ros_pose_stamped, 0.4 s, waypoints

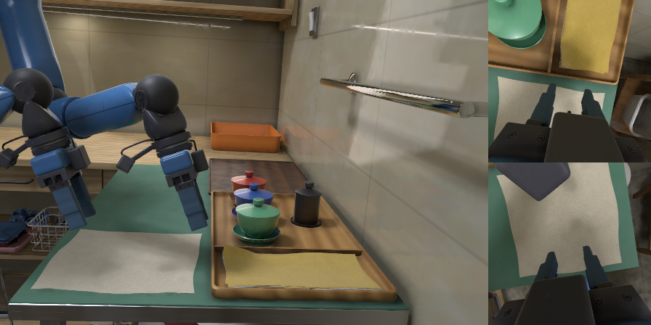R 420 28 882, 33 14 -93, 39 -92 0, 45. L 605 108 884, 38 3 -93, 38 -91 13, 45. Base. Camera 927 -591 1159, -32 92 -22, 94 34 6
right_pose: {position: {x: 0.4205, y: 0.0282, z: 0.8818}, orientation: {x: -0.964, y: -0.194, z: -0.179, w: 0.038}}
right_gripper: {position: 0.0447}
left_pose: {position: {x: 0.6050, y: 0.1078, z: 0.8842}, orientation: {x: 0.960, y: 0.205, z: 0.190, w: 0.025}}
left_gripper: {position: 0.0448}
base: {forward: 0.0000, left: 0.0000, turn_left: 0.000}

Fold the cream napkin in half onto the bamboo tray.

right_pose: {position: {x: 0.4223, y: 0.0268, z: 0.8809}, orientation: {x: -0.964, y: -0.194, z: -0.178, w: 0.039}}
left_pose: {position: {x: 0.6072, y: 0.1063, z: 0.8825}, orientation: {x: 0.960, y: 0.205, z: 0.189, w: 0.024}}
base: {forward: -0.0105, left: 0.0076, turn_left: 0.000}
